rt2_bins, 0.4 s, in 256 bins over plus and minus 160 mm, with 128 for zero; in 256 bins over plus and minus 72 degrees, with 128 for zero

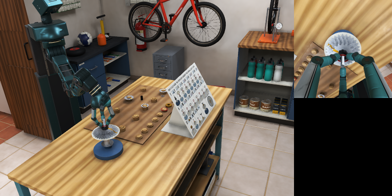R 681 14 175, 0 0 -100, -75 -66 0, 33, tips 0 -18 152, 17 10 153, -32 18 152. Base. Camera 1764 -381 849, -77 46 -45, 54 84 -7

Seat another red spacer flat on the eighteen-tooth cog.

0 125 129 126 125 120 127 201 128 128 128 128 128 128 128 128 128 128 128 128
